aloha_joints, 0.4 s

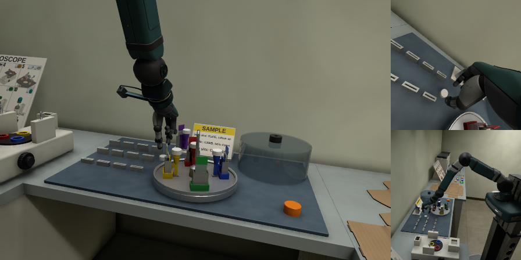R joints 29 61 96 -13 0, 589 -279 63, -2 1 -100, 87 -48 -2, 19, tips 15 23 124, 15 71 125, 6 43 74. Torso joints 827. Base. Camera -186 -270 313, 96 -12 -26, -10 -99 7
[0.510, 1.059, 1.676, -0.219, -0.005, 0.20, 0.015, 0.023, 0.124, 0.015, 0.071, 0.125, 0.006, 0.043, 0.074, 0.827, 0.000, 0.000, 0.000]

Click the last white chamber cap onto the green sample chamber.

[0.512, 1.086, 1.678, -0.273, 0.099, 0.20, 0.015, 0.023, 0.124, 0.015, 0.071, 0.125, 0.006, 0.043, 0.075, 0.827, 0.000, 0.000, 0.000]
